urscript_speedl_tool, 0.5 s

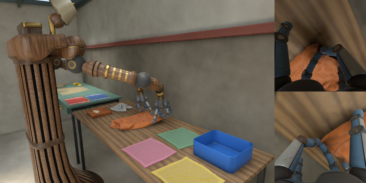R 218 595 1577, 13 98 11, -65 0 76, 0, tips 0 -11 174, 127 0 173, 0 8 172, -116 0 177. L 45 595 1781, 13 99 11, 75 -17 64, 0, tips 0 12 176, 115 0 177, -1 -6 173, -116 0 177. Base. Camera 649, -1 22 98, 100 4 0

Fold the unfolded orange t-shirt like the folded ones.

speedl(in_tool([0.000, -0.001, 0.001, 0.00, 0.01, 0.00]), a=5) # right
rq_move(254) # right
set_thumb([0.000, 0.000, 0.000]) # right
set_index([0.000, 0.000, 0.000]) # right
set_middle([0.000, 0.000, 0.000]) # right
set_ring([0.000, 0.000, 0.000]) # right
speedl(in_tool([-0.001, 0.002, 0.001, 0.00, 0.00, 0.00]), a=5) # left
rq_move(255) # left
set_thumb([0.000, 0.003, 0.002]) # left
set_index([0.000, 0.000, 0.000]) # left
set_middle([0.001, -0.006, 0.005]) # left
set_ring([0.000, 0.000, 0.000]) # left
set_base([0.000, 0.000, 0.000])
